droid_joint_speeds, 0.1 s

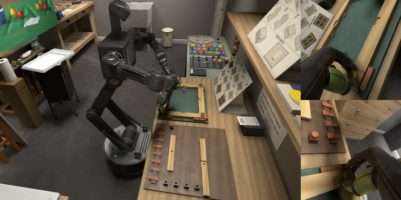R joints 87 26 -116 101 97 -98 -157, 358 -185 52, -1 -1 -100, -62 -78 1, 23, tips 15 28 125, 24 65 126, 6 66 126, -10 40 66, -22 39 60. L joints 38 67 -70 135 34 -53 39, 345 174 55, 0 0 -100, -82 58 0, 21, tips 15 -29 125, 24 -65 126, 6 -67 126, -10 -40 66, -21 -39 60. Torso joints 443. Base. Camera 470 -1186 926, -16 77 -61, 98 18 -3

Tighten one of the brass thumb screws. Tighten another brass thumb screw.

[-0.03, 0.03, 0.05, -0.08, 0.11, 0.01, 0.13, 0.94, -0.001, 0.053, -0.021, -0.009, -0.028, -0.013, 0.000, -0.030, -0.019, 0.000, -0.010, -0.020, 0.000, 0.000, -0.020, 0.08, 0.07, -0.05, -0.07, 0.28, 0.20, -0.40, 0.96, 0.011, -0.080, -0.020, 0.000, 0.043, 0.000, 0.000, 0.043, -0.011, 0.000, 0.000, -0.020, 0.000, 0.000, -0.010, 0.000, 0.000, 0.000, 0.00]
